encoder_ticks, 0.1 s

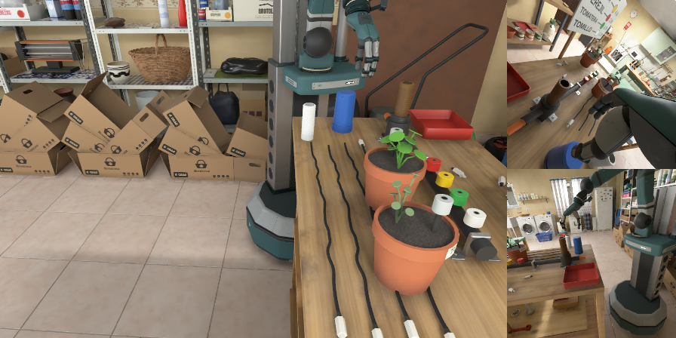R joints 14 1 114 28 0, 542 -109 1023, 0 0 -100, 97 -24 0, 64, tips 15 7 124, 21 86 125, 4 86 125. Torso joints 526. Base. Camera 1338 -657 1249, -83 25 -50, 30 96 -1
2212,2059,3346,2366,2043,64,15,7,124,21,86,125,4,86,125,526,0,0,2048

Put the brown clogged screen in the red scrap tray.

2158,2109,3266,2395,2047,64,15,8,125,21,87,125,4,86,125,526,0,0,2048
